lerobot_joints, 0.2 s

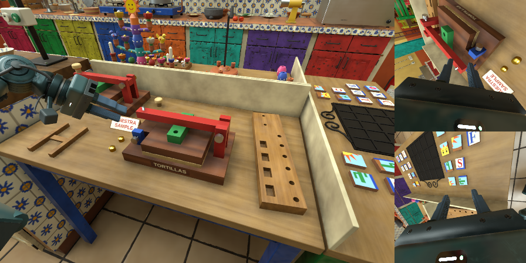R joints 116 68 -89 122 -97 92 139, 448 -300 229, 51 -9 -86, -86 -8 -51, 52. L joints 73 96 -70 107 -48 55 11, 439 372 157, 50 -62 -61, 1 70 -71, 34. Torso joints 244. Base. Head 20 38. Camera 111 29 425, 74 27 -61, 34 -94 0
{"right_j1.pos": 115.9, "right_j2.pos": 68.4, "right_j3.pos": -88.8, "right_j4.pos": 122.1, "right_j5.pos": -96.5, "right_j6.pos": 92.4, "right_j7.pos": 139.3, "right_grip.pos": 47, "left_j1.pos": 72.9, "left_j2.pos": 96.3, "left_j3.pos": -69.9, "left_j4.pos": 106.9, "left_j5.pos": -48.3, "left_j6.pos": 54.7, "left_j7.pos": 11.0, "left_grip.pos": 31, "t1.pos": 244.3, "forward.pos": 0.0, "left.pos": 0.0, "turn_left.pos": 0.0, "pan.pos": 19.8, "tilt.pos": 37.8}

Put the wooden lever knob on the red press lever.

{"right_j1.pos": 115.9, "right_j2.pos": 68.4, "right_j3.pos": -88.9, "right_j4.pos": 122.1, "right_j5.pos": -96.5, "right_j6.pos": 92.4, "right_j7.pos": 139.4, "right_grip.pos": 47, "left_j1.pos": 72.9, "left_j2.pos": 96.2, "left_j3.pos": -69.9, "left_j4.pos": 106.8, "left_j5.pos": -48.3, "left_j6.pos": 54.7, "left_j7.pos": 11.0, "left_grip.pos": 31, "t1.pos": 244.4, "forward.pos": -3.6, "left.pos": 22.6, "turn_left.pos": -2.3, "pan.pos": 19.7, "tilt.pos": 37.8}
